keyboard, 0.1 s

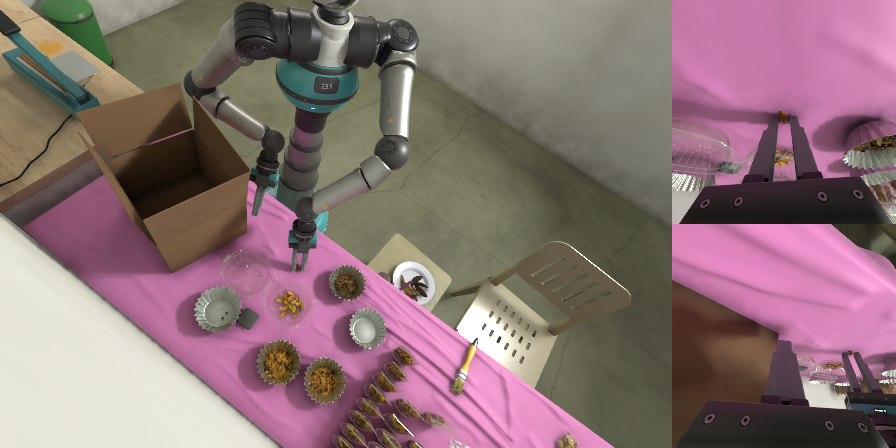R -48 957 550, -14 77 -63, 98 0 -22, 0. L 102 999 392, 3 93 -38, 100 0 7, 17. Camera 1013, 19 86 48, 98 -22 0

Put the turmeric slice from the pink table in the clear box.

R> z3 L> x3
